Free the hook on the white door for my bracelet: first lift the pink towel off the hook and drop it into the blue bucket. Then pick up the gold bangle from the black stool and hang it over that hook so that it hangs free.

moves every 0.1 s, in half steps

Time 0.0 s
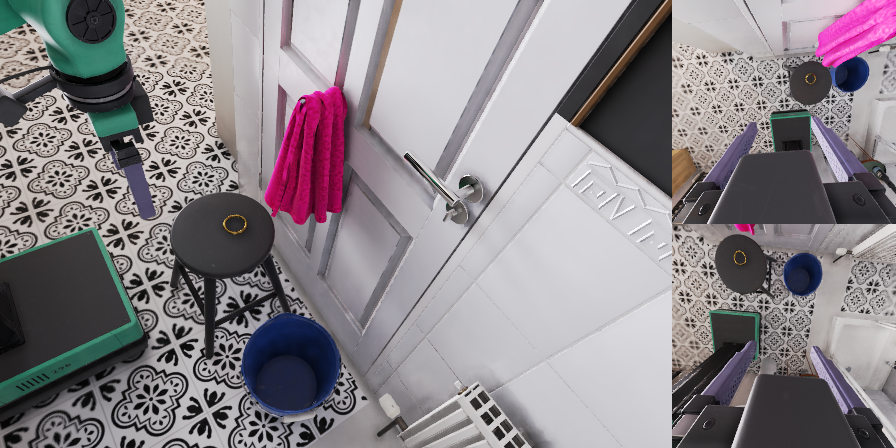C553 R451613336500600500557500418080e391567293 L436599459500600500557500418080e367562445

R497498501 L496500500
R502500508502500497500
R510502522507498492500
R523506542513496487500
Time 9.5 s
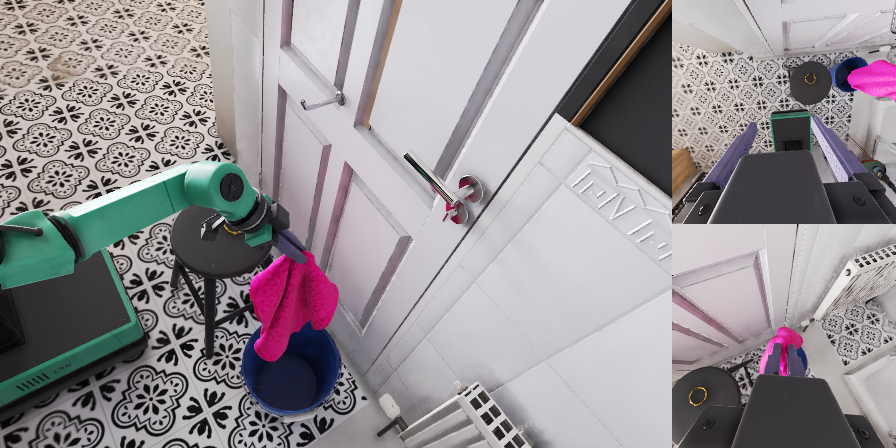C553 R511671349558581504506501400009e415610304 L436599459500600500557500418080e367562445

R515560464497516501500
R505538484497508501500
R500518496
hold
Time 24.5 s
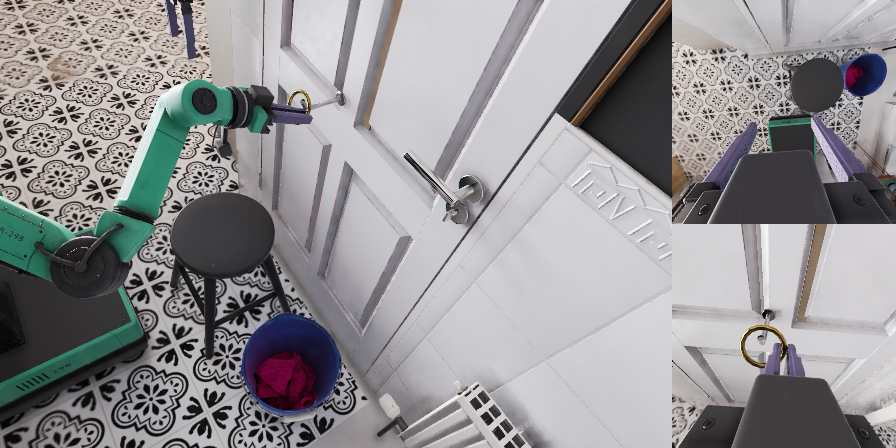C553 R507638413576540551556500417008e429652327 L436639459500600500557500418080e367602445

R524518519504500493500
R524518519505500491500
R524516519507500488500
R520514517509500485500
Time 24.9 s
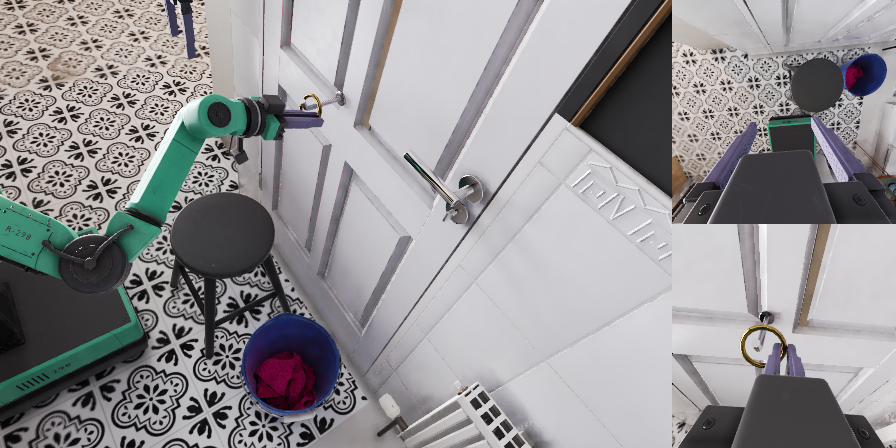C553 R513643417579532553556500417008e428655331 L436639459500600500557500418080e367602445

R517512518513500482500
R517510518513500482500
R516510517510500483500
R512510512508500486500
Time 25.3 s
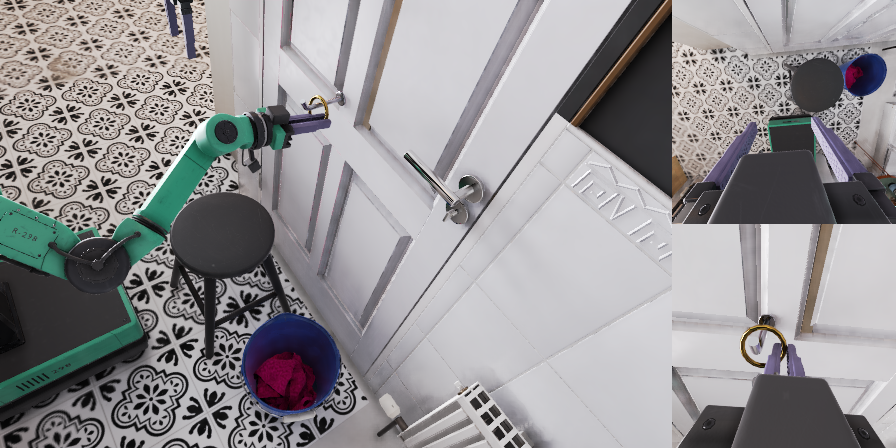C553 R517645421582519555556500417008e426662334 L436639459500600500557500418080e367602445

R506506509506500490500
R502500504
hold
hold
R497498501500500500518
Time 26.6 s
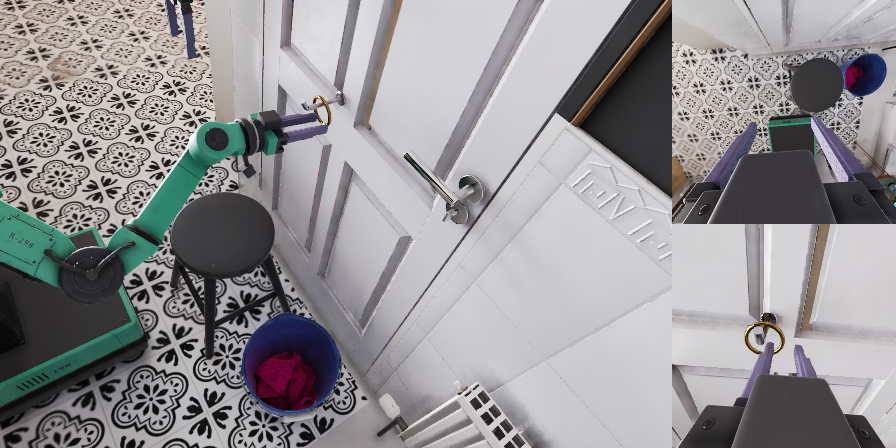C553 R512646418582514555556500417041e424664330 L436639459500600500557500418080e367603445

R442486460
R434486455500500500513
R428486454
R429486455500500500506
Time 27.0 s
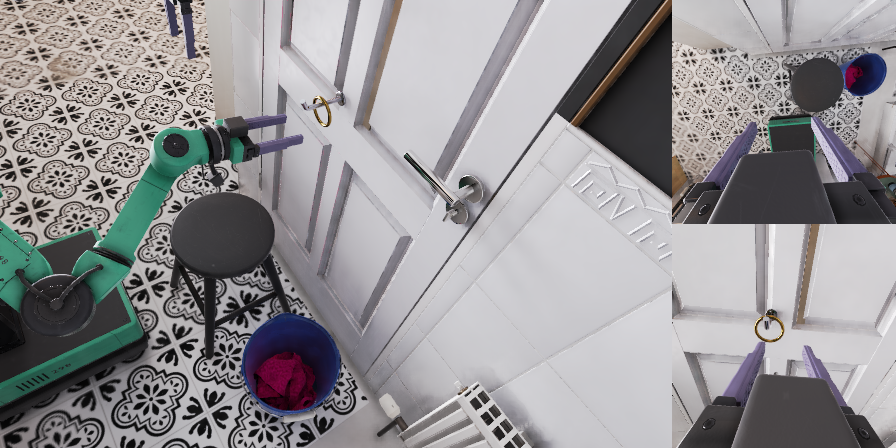C553 R498643408582513555556500417061e419662315 L436639459500600500557500418080e367603445

R445488467
R463492480
R480496490
hold
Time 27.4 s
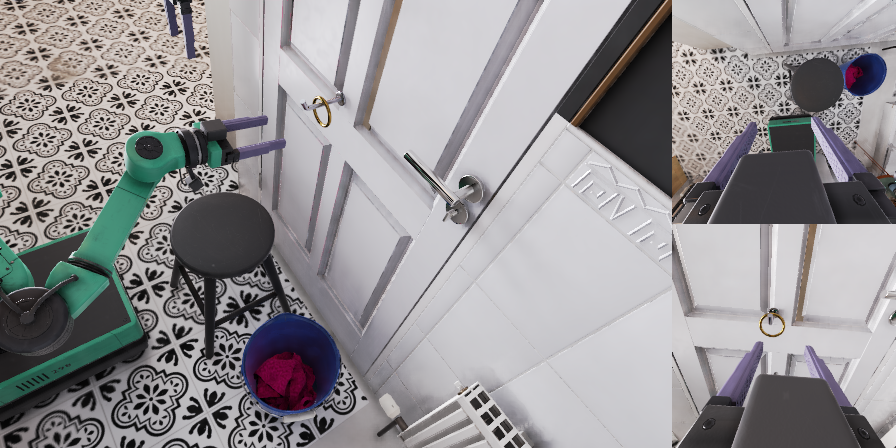C553 R491642404582513555556500417060e414657307 L436639459500600500557500418080e367603445

hold
hold
hold
R498496499
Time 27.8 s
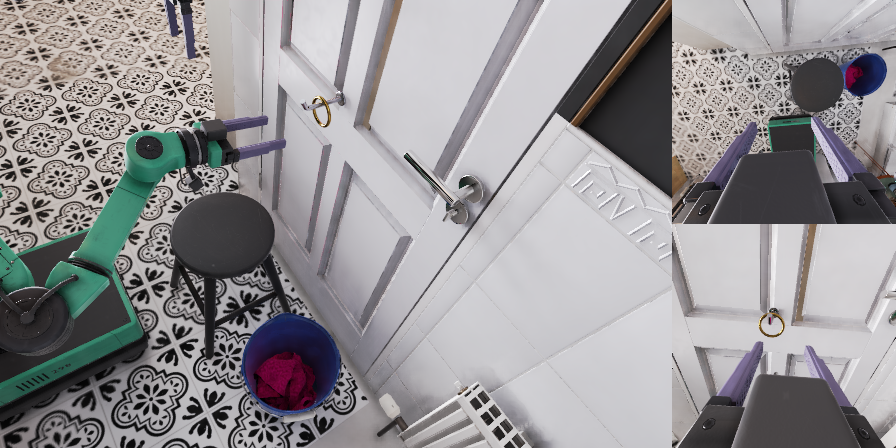C553 R491642404582513555556500417060e414657307 L436639459500600500557500418080e367603445

hold
hold
R497498498
hold
hold
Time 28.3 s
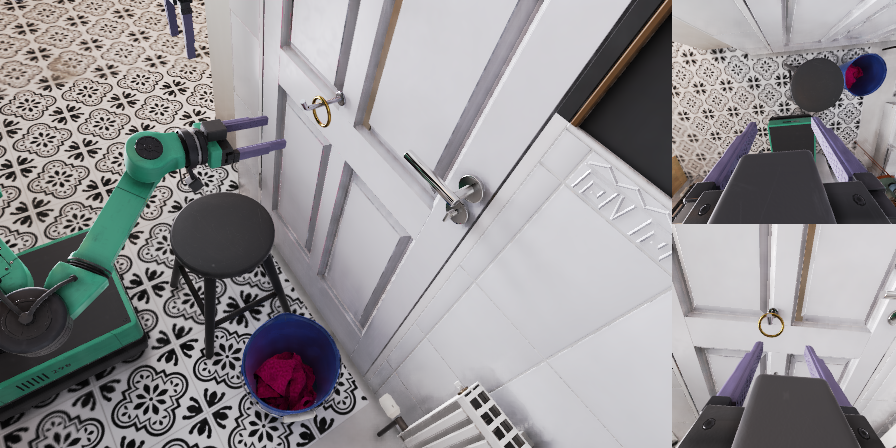C553 R491642403582513555556500417060e414657307 L436639459500600500557500418080e367603445

hold
hold
hold
hold
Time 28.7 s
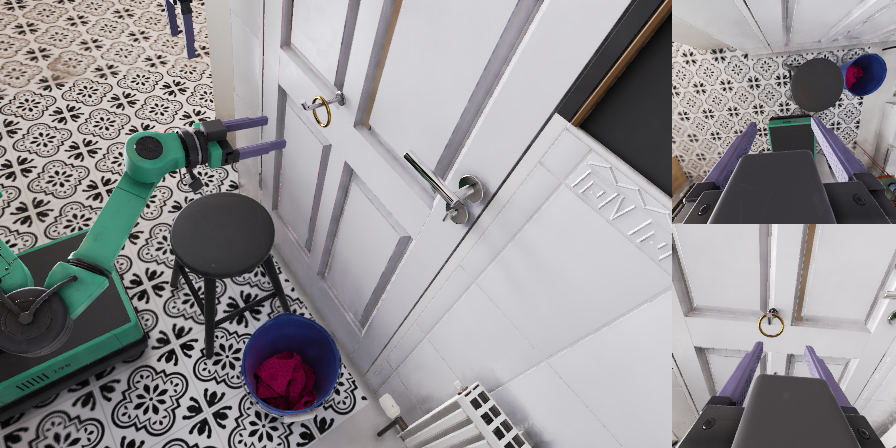C553 R491642403582513555556500417060e414657307 L436639459500600500557500418080e367603445

hold
hold
hold
hold
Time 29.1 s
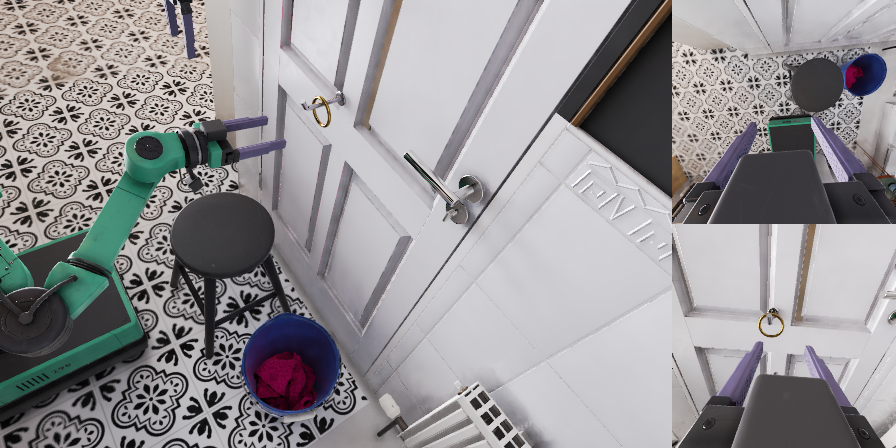C553 R491642403582513555556500417060e414657307 L436639459500600500557500418080e367603445

done
